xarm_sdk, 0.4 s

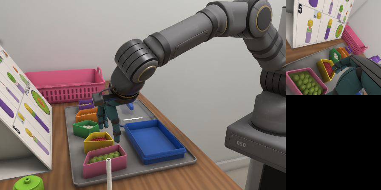R 545 -213 95, -1 0 -100, -19 -98 0, 66, tips 13 0 104, 18 79 106, 3 79 106. Base. Camera 851 223 368, -65 -69 -32, -73 69 2
arm.set_servo_cartesian([544.9, -213.2, 94.7, 180.0, 0.5, -11.0])
arm.set_gripper_position(698)
arm.move_thumb(12.6, -0.1, 104.2)
arm.move_index(17.6, 78.8, 105.6)
arm.move_middle(3.5, 78.6, 105.5)
base.move(0.0, 0.0, 0.0)

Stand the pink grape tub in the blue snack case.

arm.set_servo_cartesian([565.6, -206.3, 79.2, 179.8, 0.1, -16.1])
arm.set_gripper_position(700)
arm.move_thumb(12.7, 0.6, 104.0)
arm.move_index(17.6, 79.4, 105.2)
arm.move_middle(3.4, 78.0, 105.5)
